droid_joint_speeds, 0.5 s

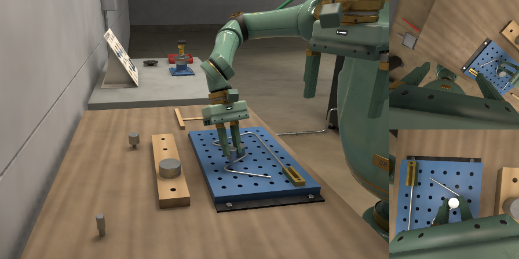R joints 60 81 -77 125 108 -67 -28, 343 -282 70, 4 40 -91, 100 -9 0, 23. L joints 122 13 -97 108 -95 98 -118, 350 -3 280, 0 0 -100, 0 -100 0, 110. Torso joints 375. Base. Camera 818 303 436, -49 -79 -38, -85 53 0

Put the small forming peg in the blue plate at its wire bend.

[-0.04, -0.06, -0.02, -0.06, -0.04, 0.01, 0.00, 1.00, 0.00, 0.00, 0.00, 0.00, 0.00, 0.00, 0.00, 0.00, 0.000, 0.000, 0.000, 0.000]
